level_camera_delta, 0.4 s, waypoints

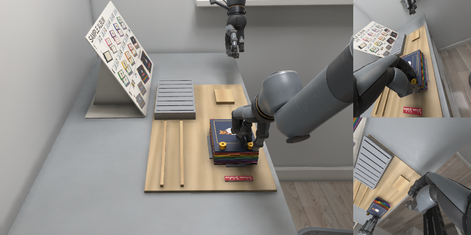R 189 432 1131, -1 26 -97, 1 97 26, 15, tips 17 31 124, 25 63 125, 6 62 125, -13 40 66. L 177 511 703, 1 100 0, 40 0 -91, 21, tips 17 -28 124, 25 -66 124, 6 -65 124, -13 -40 66. Base. Camera 582, -1 53 85, 100 1 0

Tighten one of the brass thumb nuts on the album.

R500500500500500500501t500500500i500500500m500500500r500500500 L500499500500401500499t500500500i500500500m500500500r500500501 B500500500
